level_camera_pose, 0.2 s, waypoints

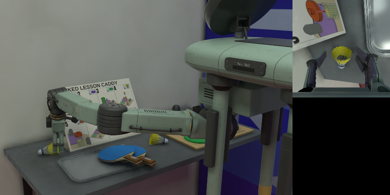R -391 588 1426, -15 94 30, 28 34 -90, 84. Base. Camera 643, 0 26 97, 100 0 0
R402647607485594530528534410084 B500500500

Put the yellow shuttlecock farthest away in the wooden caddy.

R402650608485594531528534410084
